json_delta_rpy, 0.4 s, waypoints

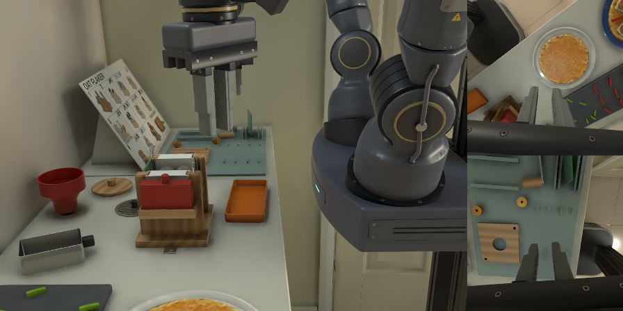R 358 -387 1020, 0 -5 -100, -99 -13 1, 18. L 341 348 1142, 0 0 -100, 64 77 0, 19. Base. Camera 288 909 1304, 5 -94 -34, -100 -4 -4

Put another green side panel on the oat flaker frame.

{"right": {"position": {"x": -38.8, "y": -122.7, "z": -45.3}, "rotation": {"roll": 2.5, "pitch": -0.1, "yaw": 2.1}}, "left": {"position": {"x": -0.1, "y": -0.4, "z": 0.2}}, "base": {"forward": 0.0, "left": -0.1, "turn_left": 0.0}}
